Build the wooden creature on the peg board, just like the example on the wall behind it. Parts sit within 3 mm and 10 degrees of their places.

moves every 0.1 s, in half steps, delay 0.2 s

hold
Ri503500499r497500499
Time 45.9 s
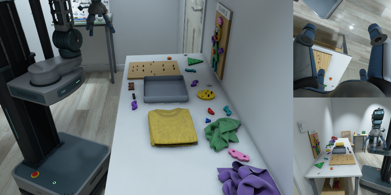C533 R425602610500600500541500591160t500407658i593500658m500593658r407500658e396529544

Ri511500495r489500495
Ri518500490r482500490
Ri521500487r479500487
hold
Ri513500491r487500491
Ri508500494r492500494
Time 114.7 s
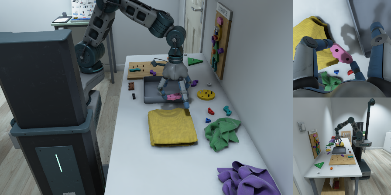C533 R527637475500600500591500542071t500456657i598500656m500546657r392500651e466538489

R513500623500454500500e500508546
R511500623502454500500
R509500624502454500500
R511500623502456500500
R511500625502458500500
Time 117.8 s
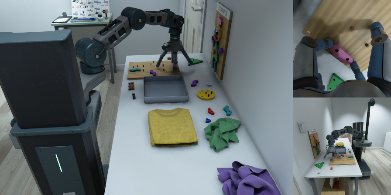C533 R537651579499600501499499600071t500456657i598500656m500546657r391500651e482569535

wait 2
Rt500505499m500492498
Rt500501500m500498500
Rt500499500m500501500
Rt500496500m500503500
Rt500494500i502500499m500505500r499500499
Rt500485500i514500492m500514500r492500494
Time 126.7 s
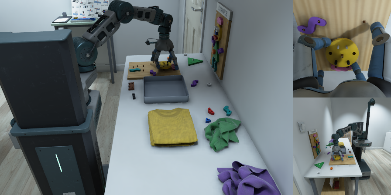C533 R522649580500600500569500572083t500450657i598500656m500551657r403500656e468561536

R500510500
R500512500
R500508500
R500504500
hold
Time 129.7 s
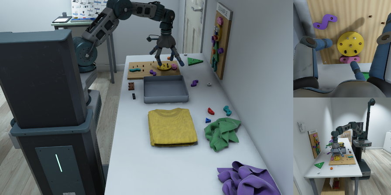C533 R525641570500600501573499568072t500455657i624500638m500546658r376500638e468555530

R535500378498528502500t500505499i499500501m500491498r502500501e511484447
R537500378500530500500t500501500i500500499m500498500r500500499e513486447
R537500378500532500500t500507498i499500501m500492498r501500501
R533500379498532500500t500502501i501500499m500498501r499500499
R535500378498534500500t500502499i500500501m500496499r500500501
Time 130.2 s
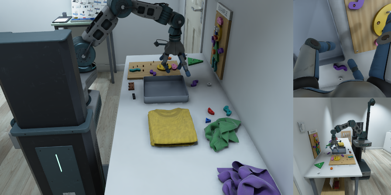C533 R534640539500600501587500549049t500465657i623500639m500534657r377500639e470550516

R537500380500534500500t500498501i501500499m500502501r499500499
R537500380500534500500t500500501m500501501
R535500378500532500500t500500501
R535500378498532500500
R537500378498532500500
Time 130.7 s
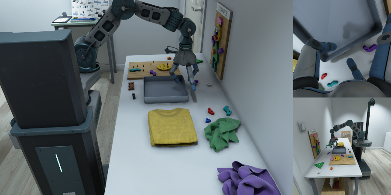C533 R543640507500600501598500521046t500467657i624500638m500532657r376500638e476549502

R537500380500530500500
R535500378500528500500
R535502378500528500500e539522438
R534508386500524500500e539528440
R531518397500520500500
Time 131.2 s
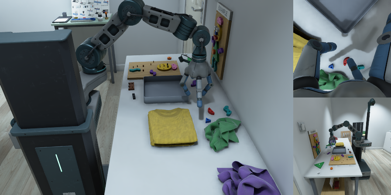C533 R553640475500600500600500493046t500468658i624500638m500532658r376500638e486551487

R523530422498514498500
R515540446498510498500
R508536475
R503526492500502500500
R500514500
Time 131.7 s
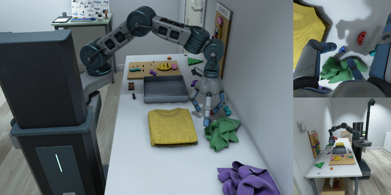C533 R560646451500600500597500476045t500468658i624500638m500532658r376500638e495558474

hold
hold
hold
R500506500
R500516500
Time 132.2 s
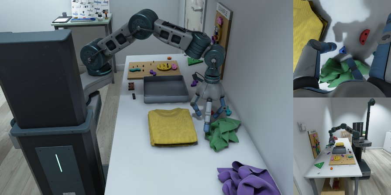C533 R560649450500600500597500475045t500468658i624500638m500532658r376500638e496560473

R498522500
R498524500
R500522500
R500518500
hold
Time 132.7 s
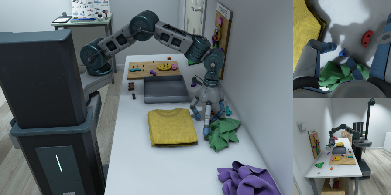C533 R560654450500600500597500475045t500468658i624500638m500532658r376500638e497561472

R500502500
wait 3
Rt500506500m500495500
hold
Rm500495500
Rt500506500m500495500
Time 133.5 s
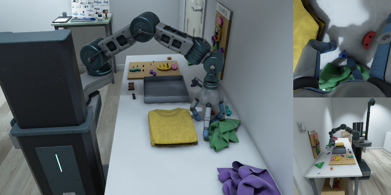C533 R560656450500600500597500475041t500470658i624500638m500530658r376500638e498562472

Rt500506500m500495500
Rm500495500
Rt500506500m500495500
Rt500506500m500495500
Rt500506500m500495500
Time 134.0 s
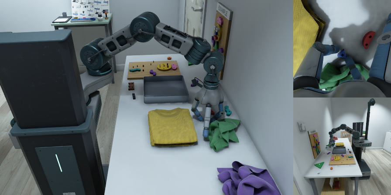C533 R560656450500600500597500475026t500478658i624500638m500524658r376500638e498562472

Rt500506500m500494500
Rt500503498i499500501m500495497r501500501
Rt500504497i496500504m500492496r504500504
Ri493500506m500492495r507500506
Rt500507497i493500506m500490496r507500506
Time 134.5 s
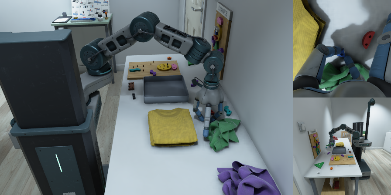C533 R560655450500600500597500475018t500484659i624500638m500521659r376500638e498562472

Ri493500505r507500505
Rt500506499i494500505m500493498r506500505
Rr505500504
Rt500505498i495500503r505500503
Ri500500499r500500499
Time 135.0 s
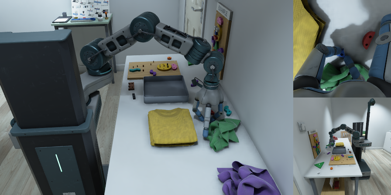C533 R560656450500600500597500475017t500484658i615500646m500520658r385500646e498562472

hold
Ri499500500r501500500
hold
R500496500
R500480500
